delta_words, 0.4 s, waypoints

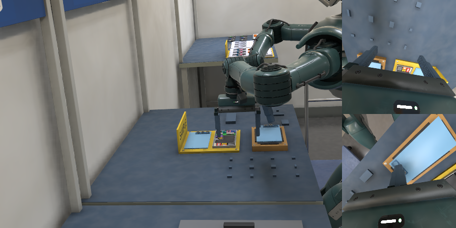R 314 533 1625, 23 95 -19, -63 0 -77, 0. L 168 495 1400, 0 100 0, -99 0 15, 110. Base. Camera 592, -2 29 96, 100 9 0

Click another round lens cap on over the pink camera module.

R left 1 down 4 away 1 tipaway 10 tipleft 13 L right 0 B500500500
